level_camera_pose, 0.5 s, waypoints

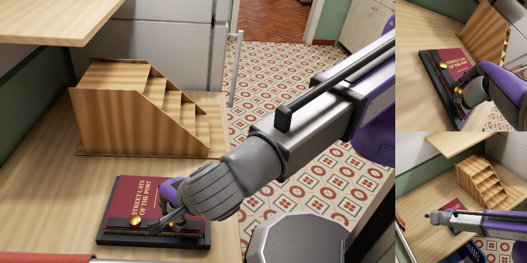R -30 511 350, -1 100 -1, -46 0 89, 15, tips 14 31 122, 24 61 122, 6 62 123, -8 29 64, -17 31 57. Base. Camera 576, 3 62 79, 100 -4 0
R492628338499600499454500589015t500500500i500500500m500500500r500500500l500500500 B500500500

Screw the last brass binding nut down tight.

R492628338500600500531500595000t502512496i498495499m500495498r500501501l501500503 B501500500
